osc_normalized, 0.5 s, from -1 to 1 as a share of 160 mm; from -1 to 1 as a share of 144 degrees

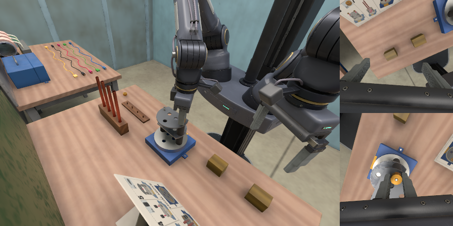R 425 73 182, 0 1 -100, 72 69 0, 23. L 365 324 281, 0 0 -100, -34 -94 0, 110. Base. Camera 694 396 552, -43 -64 -64, -85 52 5

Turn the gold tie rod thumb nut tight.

[-0.004, 0.004, -0.001, -0.002, -0.003, -0.414, 1.00, 0.000, 0.000, 0.000, 0.000, 0.000, 0.000, -1.00, 0.000, 0.000, 0.000]
